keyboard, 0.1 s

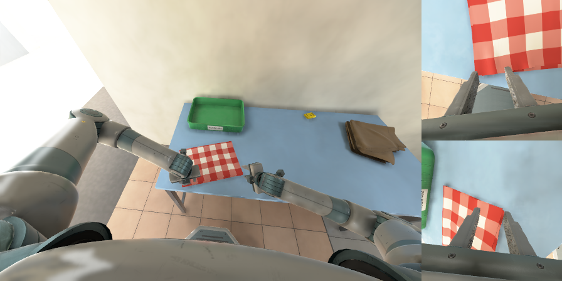R 190 719 340, -15 80 58, 19 60 -78, 46. L -119 718 287, -4 98 17, 97 0 24, 52. Base. Head 5 52. Camera 778, 0 79 61, 100 0 0

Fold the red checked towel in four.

R> r8 s1 k3 l1 z3 L> d1 r9 s1 k1
